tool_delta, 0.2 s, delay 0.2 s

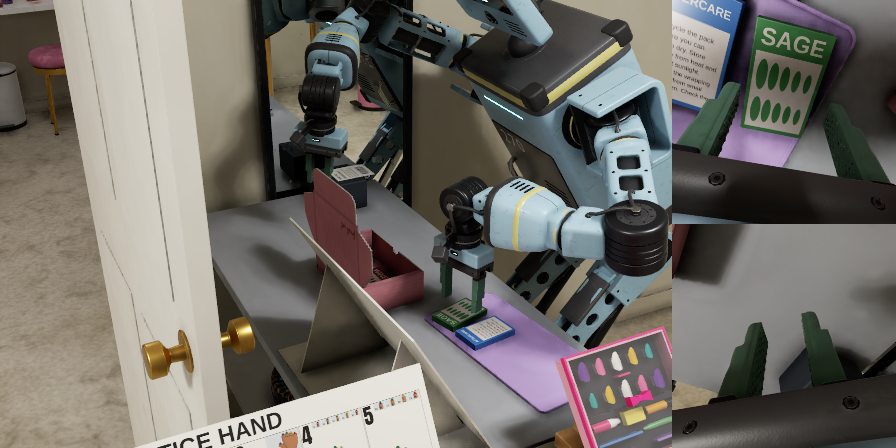R -62 711 1670, -6 99 13, -94 -10 33, 29. L 212 831 1342, 0 100 0, -63 0 78, 67. Base. Camera 875, -2 44 90, 100 3 0

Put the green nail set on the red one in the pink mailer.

R500500500 L501498522500500500481
